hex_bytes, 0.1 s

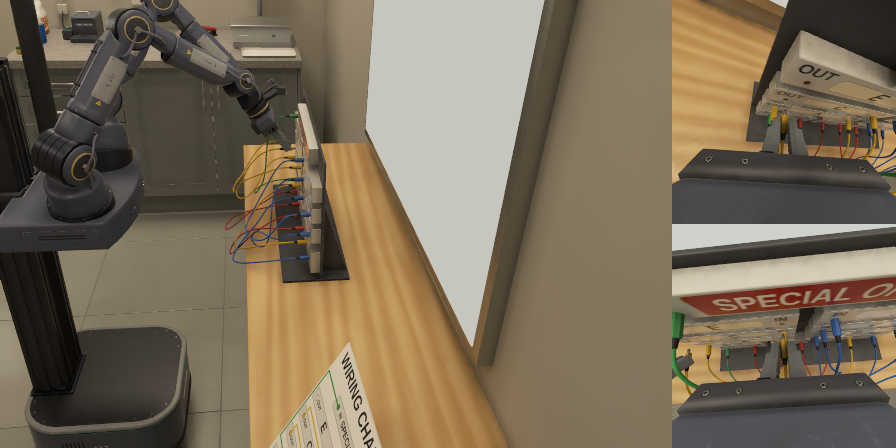R -116 695 1599, 57 82 7, 14 0 -99, 11. L -145 756 1800, 60 78 -17, 13 -31 -94, 10. Base. Camera 950, 2 51 86, 100 -4 0

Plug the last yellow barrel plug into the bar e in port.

8167FA80E800800800FFF8167FA80D800800800FFF800800800
